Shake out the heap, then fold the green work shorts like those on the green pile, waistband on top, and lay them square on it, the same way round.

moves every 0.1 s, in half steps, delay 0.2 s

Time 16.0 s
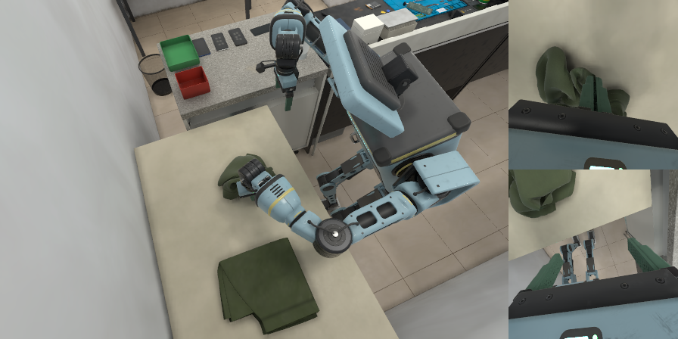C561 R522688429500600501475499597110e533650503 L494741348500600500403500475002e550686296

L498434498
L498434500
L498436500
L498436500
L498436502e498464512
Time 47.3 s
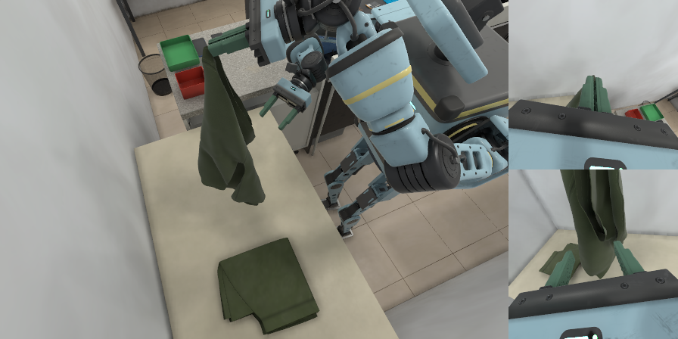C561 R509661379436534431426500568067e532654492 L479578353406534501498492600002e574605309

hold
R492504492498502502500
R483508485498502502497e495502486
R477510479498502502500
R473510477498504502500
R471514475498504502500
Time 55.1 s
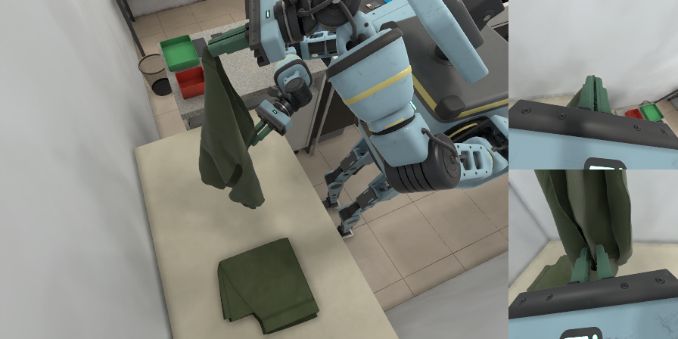C561 R493668365430527434431500573012e531671476 L479578353406534501498492600002e574605309

R500500500500500500494
R500500500500500500494
hold
hold
Re502508498
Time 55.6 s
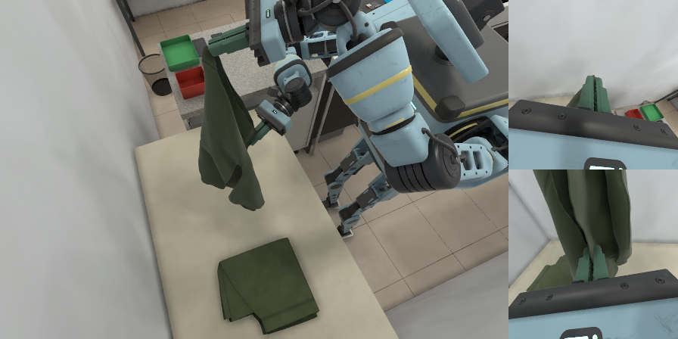C561 R493668365430527434431500573004e531671476 L479578353406534501498492600002e574605309

hold
hold
R500500502
hold
hold
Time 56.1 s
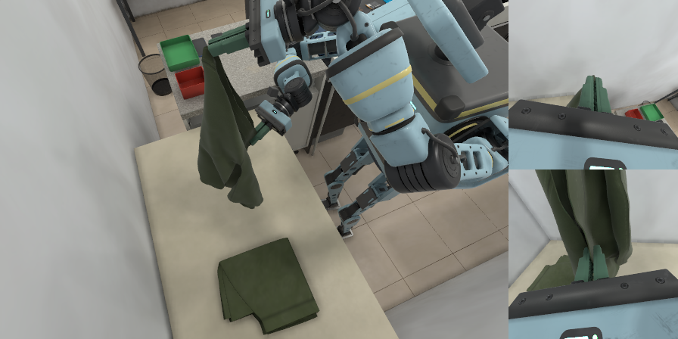C561 R493668365430527434431500573004e531672476 L479578353406534501498492600002e574605309

hold
hold
hold
hold
hold
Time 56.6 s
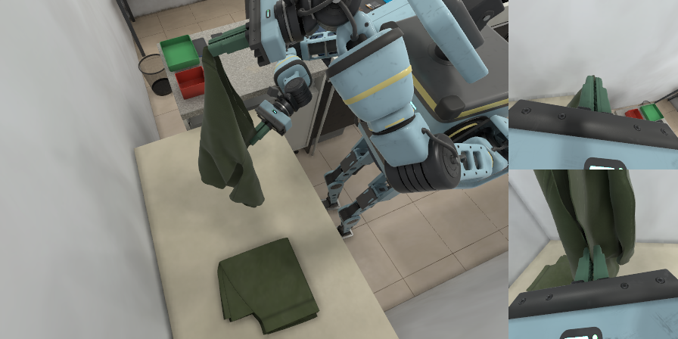C561 R493668365430527434431500573004e531672476 L479578353406534501498492600002e574605309

hold
hold
hold
hold
hold
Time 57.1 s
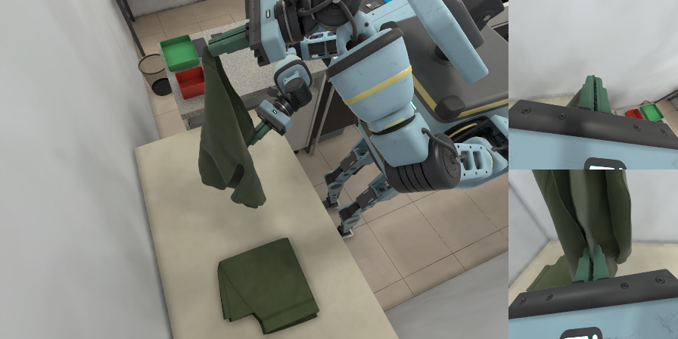C561 R493668365430527434431500573004e531672476 L479578353406534501498492600002e574605309

hold
hold
hold
hold
hold
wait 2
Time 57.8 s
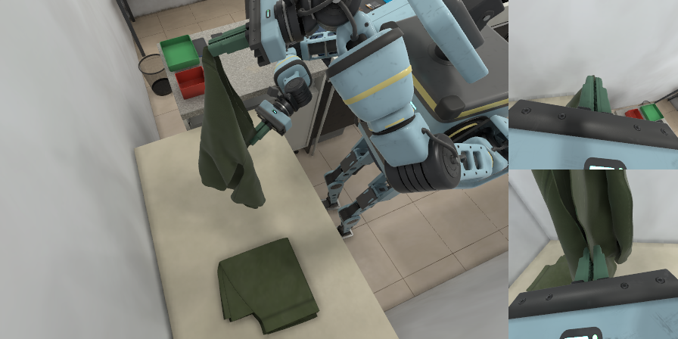C561 R493668365430527434431500573004e531672476 L479578353406534501498492600002e574605309

hold
hold
hold
hold
hold
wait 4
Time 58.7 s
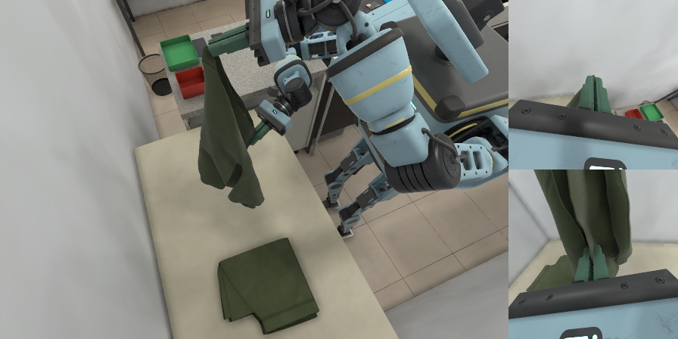C561 R493668365430527434431500573004e531672476 L479578353406534501498492600002e574605309

hold
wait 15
R514494505502498496500 L500500496502498498500
R529486513504498490500 L498502490504496496500
R541476520506496488500 L496502488508494492500
R547472524505494484500 L495506486510492490500
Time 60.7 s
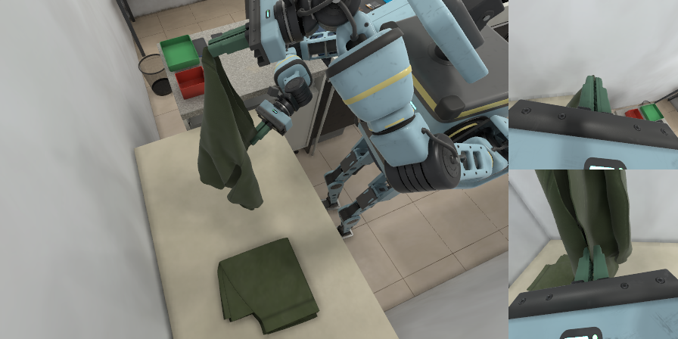C561 R494668366431529433431501572004e531671477 L479578352406535501497491600002e574605309

R547468526505494484500 L495508486508490490500
R549468524507494484500 L495510484508490490500
R547466524507494482500 L495510484510490490500
R545464524507494482500 L497512482510490490500
R545462522505494484500 L497514484508490490500
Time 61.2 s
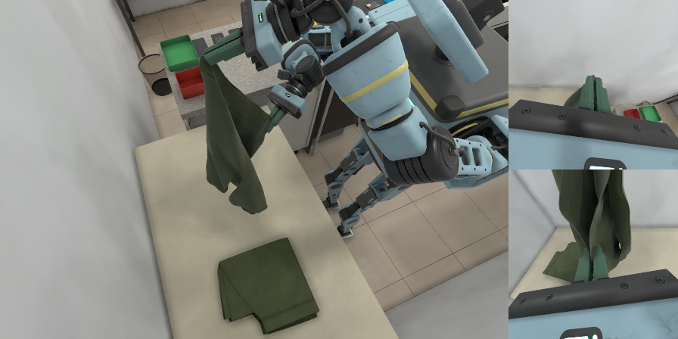C561 R505661371438540432428506569004e530662481 L478580349410543497489485598002e573604312

R545462522505494484500 L497514484508490490500
R543462522507494482500 L499514484510490490500
R541460520507494482500 L499516482510490490500
R541458518507494484500 L499518482508490490500
R539458519507494484500 L499518482510490490500
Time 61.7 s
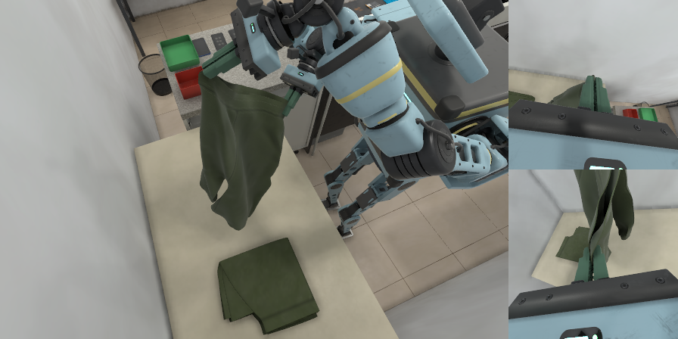C561 R519650379451555432426515566004e529651484 L477584344416553493477477595002e572603315

R537458519507494482500 L501520482510488488500
R537456519507494480500 L501524482510488488500
R537454519507492478500 L501530484512488488500
R535452519507492478500 L503534482511486486500
R535450517507492478500 L503540480511486486500
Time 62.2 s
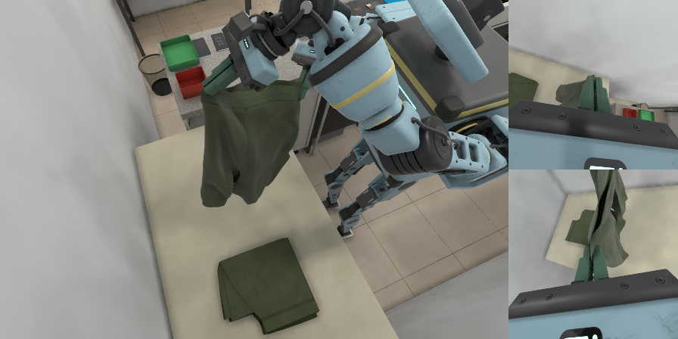C561 R529638384465567434426523563004e529641483 L477590339423563490465472589002e572604317

R535450517509492480500 L503542480512488488500
R533448517509492480500 L503546480511488486500
R531446515507494480500 L505546480511488486500
R527452515507494482500 L505544484510488488500
R523456513505494484500 L505540486508490490500
